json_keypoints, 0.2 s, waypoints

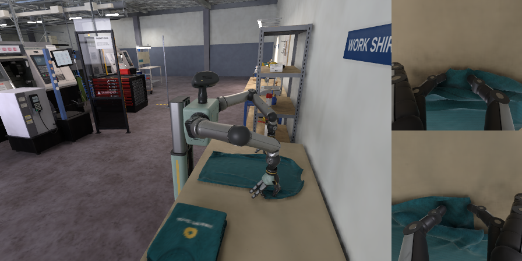R 515 -256 19, 0 -1 -100, -93 -37 0, 40, tips 0 -30 144, 23 103 129, 0 28 146, -23 101 131. L 526 257 21, 1 0 -100, 99 -14 1, 40, tips 0 30 145, 23 -100 131, 0 -28 146, -23 -103 129. Base. Camera 425 -1321 822, -29 89 -36, 95 29 -3
{"right": {"points": [514.2, -255.1, 138.6, 542.5, -244.8, 18.7, 486.7, -266.7, 18.6], "thumb": [0.0, -29.9, 144.4], "index": [23.0, 103.0, 128.8], "middle": [0.0, 27.7, 146.2], "ring": [-23.0, 101.0, 130.7]}, "left": {"points": [525.2, 257.4, 140.6, 555.6, 253.3, 20.8, 496.2, 261.5, 20.4], "thumb": [0.0, 29.8, 145.2], "index": [23.0, -100.3, 131.3], "middle": [0.0, -27.8, 146.5], "ring": [-23.0, -102.7, 128.9]}, "base": [0.0, 0.0, 0.000]}

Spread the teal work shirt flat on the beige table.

{"right": {"points": [514.3, -255.1, 135.9, 531.0, -248.7, 15.9, 498.7, -261.4, 15.8], "thumb": [0.0, -16.0, 140.6], "index": [23.0, 98.5, 132.8], "middle": [0.0, 6.7, 139.2], "ring": [-23.0, 99.3, 131.3]}, "left": {"points": [525.6, 257.5, 138.5, 541.8, 255.3, 18.5, 509.4, 259.8, 18.5], "thumb": [0.0, 15.4, 141.1], "index": [23.0, -97.9, 132.6], "middle": [0.0, -7.8, 140.4], "ring": [-23.0, -97.2, 133.5]}, "base": [0.5, -0.1, 0.000]}
